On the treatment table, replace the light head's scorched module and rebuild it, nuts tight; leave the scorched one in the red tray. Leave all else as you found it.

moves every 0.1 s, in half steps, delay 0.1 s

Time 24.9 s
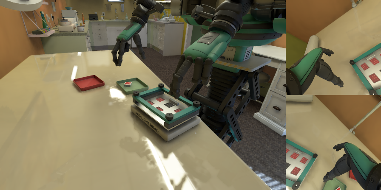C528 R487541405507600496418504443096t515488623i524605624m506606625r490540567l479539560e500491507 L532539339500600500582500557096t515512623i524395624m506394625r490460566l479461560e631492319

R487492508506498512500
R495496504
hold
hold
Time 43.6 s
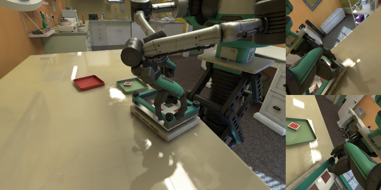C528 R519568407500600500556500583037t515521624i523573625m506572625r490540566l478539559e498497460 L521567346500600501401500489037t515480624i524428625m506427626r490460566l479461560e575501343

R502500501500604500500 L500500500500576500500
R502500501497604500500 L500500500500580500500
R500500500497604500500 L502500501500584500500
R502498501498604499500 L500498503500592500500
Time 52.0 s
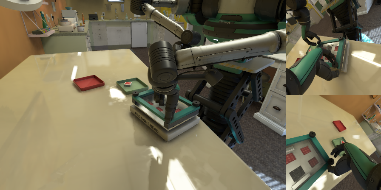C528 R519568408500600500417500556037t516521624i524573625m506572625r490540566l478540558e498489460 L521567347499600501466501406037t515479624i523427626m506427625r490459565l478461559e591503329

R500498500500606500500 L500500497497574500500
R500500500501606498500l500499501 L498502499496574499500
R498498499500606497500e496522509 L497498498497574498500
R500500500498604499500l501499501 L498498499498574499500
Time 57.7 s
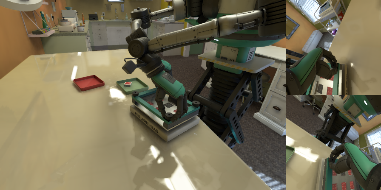C528 R519569407501600499594500534016t514532623i524563625m505563625r491540557l479540552e498508478 L521568347500600501406500534016t511469623i523438625m506438624r490458556l478459551e575497342

R496502502503394502500r499501499l500501499e502464423 L498500489498422499500t511477492i498510497m500508497
R494502501503394502500e501428425 L498500489498424499500
R494502501500394503500t506522492i498490496r499502499e506408429 L499502487497424500500
R493502503500394503500e511412442 L499502487497422500500t508479492i499513495m500509496r500499500
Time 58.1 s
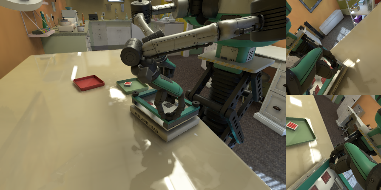C528 R519569407501600499542500591016t512531623i524561625m505562624r490541556l478541551e498500461 L521568348500600501402500479016t514468623i523436625m505438624r489457556l478459551e574500345

R492502504502394501500e514438456 L501502488497422500500
R492502504502396501500e510462475 L501502488497422500500
R493502503500396503500t507524491i499492497m500491496r500501500e505466493 L501502488500422500500
R493504503500394503500 L501502491500422500500
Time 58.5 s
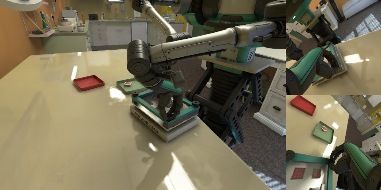C528 R519569407501600500466501594016t513529624i523560624m505560624r490542556l478542551e501486452 L520568347500600500428500430015t515467623i524436625m505438624r490457556l478459551e578503340

R495504504502392501500 L501502491498422499500
R495502504500394500500 L503502492498422499500
R495502504500394500500i499493498m500494497e490470542 L502502494499418502500
R495504504500394500500 L503502495499412502500t505480493i497515495
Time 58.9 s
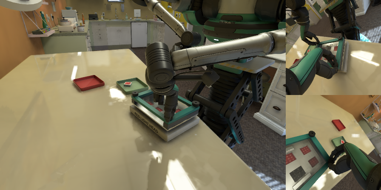C528 R519569407501600500409501542016t516528624i523560624m505559623r490543556l478542551e501479454 L520568347500600500477500403015t516467623i524435625m506438624r490457556l478459551e589504330

R496504502500394500500 L502500497500404500500
R498502503498394499500 L502500497500396500500
R499500502498394499500t500525491i498492497m501496498e485504619 L501500498500394500500
R502498501498394499500e487544647 L500496500502394501500
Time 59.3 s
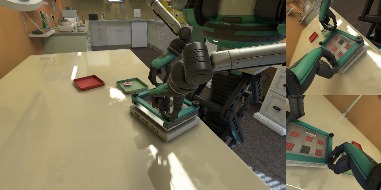C528 R519569407500600501406500465016t518529624i524561624m505559623r490543556l478542551e499472467 L521568346500600499547499412015t518467623i523435625m506439623r490457556l478459551e607504319

R500496503497412498500e499552638 L500494503502412501500t502480492m500507497
R499494502496438499500t499524492i498489497m500493498e508540603 L500492503500438503500
R500494500496466499500e509528560 L500492503500466503500t500479492m500505498
R501494498497486500500t498522492i498487496 L499492502
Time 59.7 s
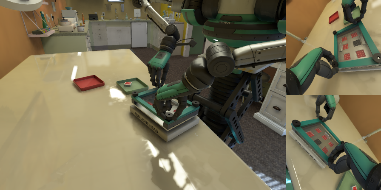C528 R519568407499600501439501421016t518531624i524564625m506561624r490543556l478542551e498481493 L521568346500600499587500451015t518468624i523435625m506440623r490457556l478459551e619498316

Rt498521492
Rt497519493i498490496m500494497
Rt498515495i498492498m500495498 Lt501481493i499513496
R500496500497502498500t499507498i499497499m500498499 Lt500491497i500506498m500502499
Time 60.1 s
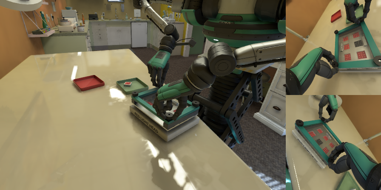C528 R519568407499600501441500419016t516531624i524563625m506561625r490543556l478542551e498482495 L521568346500600500588500453015t517468624i523436625m506440623r490457556l478459551e619497316

R500496500497504498500t501500500i500500501m500499500e501512508 L499494502500502500500t500501500i499500500m500499500
R500498500498506499500t501499500i500501500m500501500e500520507 L499496502500506500500t500501500i499499500
R501498498498508499500t501499500i500502500m500502500e499518502 L499498502500508500500t500501500i499498500m500498500
R503498500498518499500t500499500i500502500m500503500e496510488 L500500500501520498500t500501500i500497500m500497500
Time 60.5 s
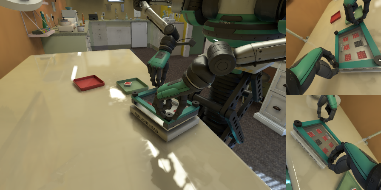C528 R518568407499600501439500421020t517528624i524564626m506562625r490543556l478542551e498484496 L520567346499600500587500450019t517471624i522435625m506439623r490457556l478459551e619497316

R503498500498532499500t500497500i500504500m500504500 L501500498501534498500t500502499i500496500m500496500
R501498498501556498500t499493500i500508500m500509501r500498503l500500503 L501500498498558499500t499508500i501493500m500492501r500502503l500500503
R501500498501580498500i500506500r500497504l500499503 L501502498498582499500i501495500m500492501r500501503l500501503
R498500499500596500500t498496500m500506500r500498507l501498506e493522395 L500502497500596500500t498505500m501494501r500502506l501502506
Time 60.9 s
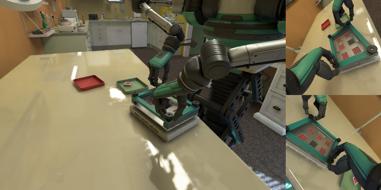C528 R519568407500600500417500444031t517524624i524570626m506569625r490542558l478541552e497486490 L521567346500600499566499424030t517476624i523429625m506432624r490458558l478459552e616500317

R498500499500604500500l500499504 L498500499501602498500t499501500m501497501r500501503l500501503
R500500500502606501500r500499503l500500503e504528403 L498500499501600498500r500500502l500500502
R502500501503606500500r500500502l500500502e512504406 L500500500500592500500r500500502l500500502
R502500501502606501500r500500502e517468409 L501500498500584500500m500499500
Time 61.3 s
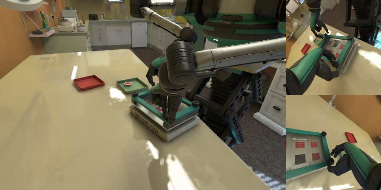C528 R519568407500600500401500517036t515521624i524572626m506572625r490540563l478540557e496492470 L520567346500600501498501400036t515479624i523427625m507428625r490459562l478460556e599504324

R500498500502606501500r500500502e523442418 L500498497498578499500r500500502
R500498500500606500500l501500501e520452443 L501502498497576498500r500500502l501500502
R498496499500606500500r500500501 L500498497497574500500
R500500500500606500500l500499501e502518490 L500500497497574500500
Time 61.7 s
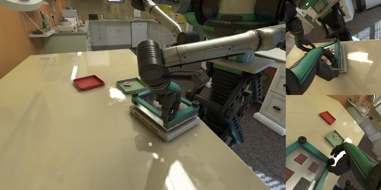C528 R519568407500600500442500581037t515521624i524572626m506572625r490540565l479540559e500484454 L521567346500600501444501417036t515479624i523427625m507427625r490459564l478461559e584503334

R500500500498606499500l500499501 L498500499497574500500r500501501
R500498500498604499500 L498500499498574499500
R500500500500604497500 L500500497498574499500r500501501
R500500500498604499500 L501498498498574499500
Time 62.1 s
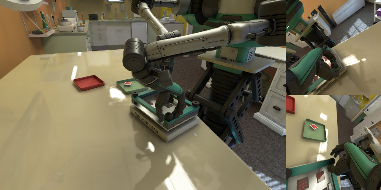C528 R519568407500600500517500599037t515521624i524572626m506572625r490540566l479539560e500489454 L520567346500600501409500459036t515479624i523427625m507427625r490460566l479460559e576502342

R500500500500604500500 L500498500497574500500
R502498501500604500500 L500500500500572500500
R500498500498604499500 L500500500500572500500
R500500500498604499500 L500500500500576500500
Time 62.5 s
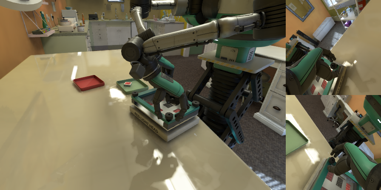C528 R519568407500600500581500558037t515521624i524572626m506572625r490540566l479539560e497493464 L521567346500600501401500512036t515479624i523427625m507427625r490460566l479460559e574499344

R502500501498604499500 L499498502500582500500
R502498501499604502500 L502498501500590500500
R502498501499606502500 L502498501500598500500
R502500501497606500500 L502500501500604500500
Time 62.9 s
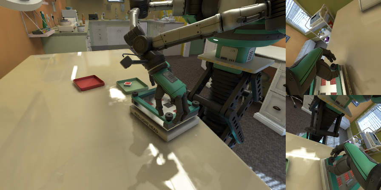C528 R518568407499600501599501484037t515521624i524572626m506572625r490540566l479539560e496494482 L520567346500600500428500569036t515479624i523427625m507427625r490460566l479460559e576493340

R502502501497604500500 L502500501501606498500
R503502500497596500500 L502498504501600498500
R503502500497586500500e518478559 L502498504502590501500
R503500500498576499500 L503500502502580501500
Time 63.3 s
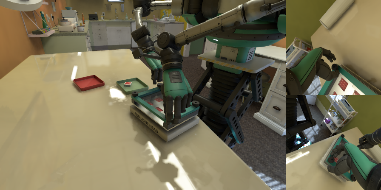C528 R518569407499600501562501421036t515521624i524572626m506572625r490540566l479539560e499492501 L520567346500600500496500600036t515479624i523427625m507427625r490460566l479460559e584486333

R503500500498550499500 L502500501501558498500e532478479
R503500500498524499500 L502500501500536500500
R502500501500512500500 L500500500500526500500
R500500500500508500500 L500500500500522500500
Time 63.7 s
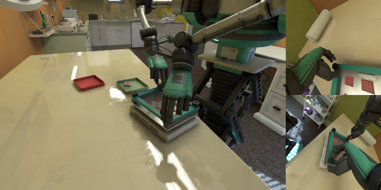C528 R519569407500600500534500406036t515521624i524572626m506572625r490540566l479539560e501489506 L521567346500600500534500594036t515479624i523427625m507427625r490460566l479460559e591481328

R500500500500508500500 L500500500500522500500
R504500498500508500500 L502500501502524501500
R513500492498506499500e504538508 L502500501502524501500
R510498492498506499500e514576522 L501500498500522500500
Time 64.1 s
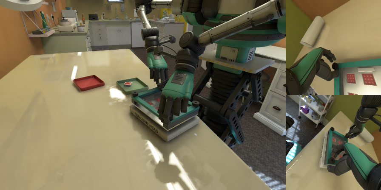C528 R519569406500600499528499404036t515521624i524572626m506572625r490540566l479539560e502489507 L521567346500600500550500586036t515479624i523427625m507427625r490460566l479460559e595480325

R495500504500510500500e524584532 L500500500500528500500
R489500509502508501500e518548523 L499500502500558500500
L500502503502584501500e561500472
L503502500502576501500e565514470
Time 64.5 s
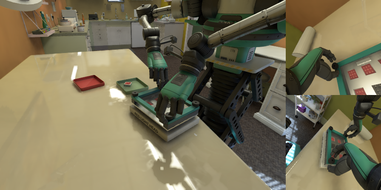C528 R519569407500600500523500403037t515521624i524572626m506572625r490540566l479539560e505503511 L520567346500600499576500565036t515479624i523427625m507427625r490460566l479460559e600479323

R501500498 L504502498502554501500
L500502500502528501500
L499500502
hold
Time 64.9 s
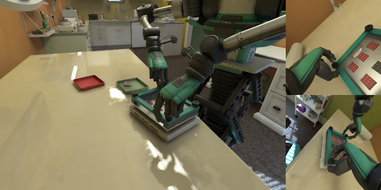C528 R519569407500600500523500403037t515521624i524572626m506572625r490540566l479539560e505503512 L520568346500600500594500535036t515479624i523427625m507427625r490460566l479460559e610480319

hold
Rt500503500i499496500m500498500 L501500498500498500500t500498500i500501500m500502500
Rt500509500i499494500m500492500 L498500499500496500500t500493500i500507500m500508500
R498500499t500510500i500494500m500490500 L497500500500492500500t500490500i500511500m500511500
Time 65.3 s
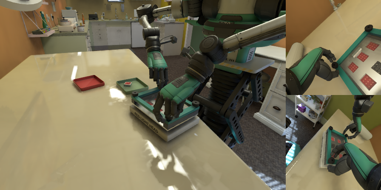C528 R519569407500600500523500403034t515522624i524570626m506571625r490540566l479539560e505503512 L521568346500600500593500536035t516478624i523428625m507428625r490460566l479460559e610480319

R497500500t500505500i500494500m500495500 L497500500500488500500t500498500i501500500m500501500
Rt500500499i500497500 L498500499500478500500t500490498i500503499m500503498r500500498l500500499
Rt500506498i499497499m500499499r500500499l500500499 L498500499498462499500t502482495i499505498m499506497r500500497l500500497
Rt501515496i499494498m500495498r500500497l501500497 L498500499498434499500t503476492i498511497m499510496l501500497
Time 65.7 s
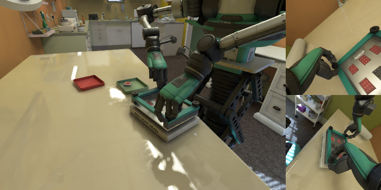C528 R518569407500600500523500403022t515527624i524564626m506565625r490540566l479539560e505503512 L520568346500600500587500548023t515472624i524434625m507435624r490460565l479460559e608481319

R499500502500498500500 L494500498499410502500i499508498r500500497e433510529
R497498500500484500500t501512497i500496499m500497499r500500497l501501497 L492498497497398500500t504477492i499509498m500507498r500500497l501499498
R498500499500464500500t501513496i499494498m500496498r500500497l501501497 L492498494497396500500i499508498l500500498
R497500498500440500500t501514495i499492497m500494497 L492500494497398500500r500500497l500500498
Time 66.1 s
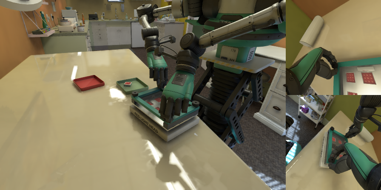C528 R518569407500600500531500405018t516531624i524564625m506563625r490540563l479539556e505503511 L521568347500600500540500592016t512470623i523438624m506440623r490460561l479460556e596483324

R497500498500420500500r500500497l500500498 L493500493498400499500t506476492i499506498l500500498
R497500498500406500500t501516495i499490497m499491497r500500497l500500498 L491500491498400499500t507475491r500499497l500499498
R498500499499398502500t501519494i498488497m499490497l500500498 L491500491497396500500l500499498e452526544
R497500500499396502500t502521493i498487496m499489496r500501498l500501498 L494500491497394500500t509475491r500499498l500499498e452516547
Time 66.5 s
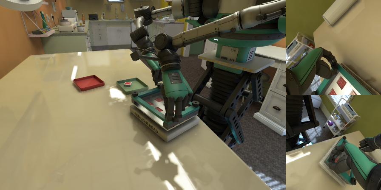C528 R519569407500600500580500440017t515532623i524564625m506564624r490540559l479540553e502505502 L521568347501600501468500595016t510470624i523439624m506440623r490460558l478459553e583490333

R496500499502396501500t502522492i498487496m500488495r500501498 L494500491497396500500e464522541
R496498499502396501500l500501499 L494500491497404500500e474526533
R497496500502398501500r500501499l500501499 L495500489499412502500t510477492i499507498r500499499l500499499
R496496502500418503500 L495500489499420502500
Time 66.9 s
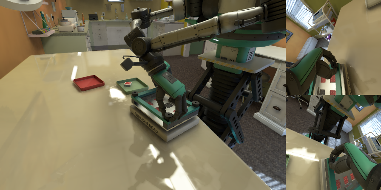C528 R519569407501600499599499512016t514532623i524563625m505563625r490541557l478541552e498508483 L521568347500600500413500550016t511469623i523438624m506438624r490459557l478459551e576495342

R494494501502444504500 L495500489498424499500m500509496r500498499
R496494502503470502500t505522492r499501499 L498500489498426499500
R499494502502488501500 L498500489499428502500t509479493i499510497m500510496
Rt506521493i498490497m500489496r499502499 L498500489498428503500
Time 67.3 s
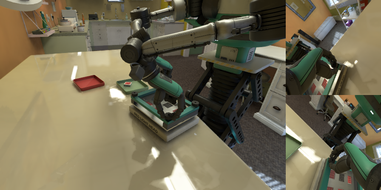C528 R519568407501600500588499547016t513531624i524562625m506563625r490542556l478542551e498508472 L520568347501600501400501497016t513468623i523436625m506437624r490457556l478458551e573500345

L500500490497428500500
Rt505519493i498491497m500490496 L501500488497430500500
Rt504517494i499492497m500491496 L501498488499430502500
Rt504515495i499493497m500492496 L502496490499442502500t505481493i499513495
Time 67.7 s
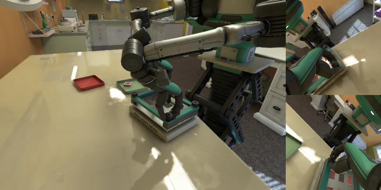C528 R519568407501600500588499548017t514531624i523562625m506563625r489543556l478542551e498508472 L520567347500600500414500448015t515467623i523435625m506437624r490457556l478458551e575503343

Ri499494498 L502494490500460500500
Rt505517495i499493498 L501494491500478500500
Rt505520493i498491497m500490495
Rt505522493 Lt503482493m499511495
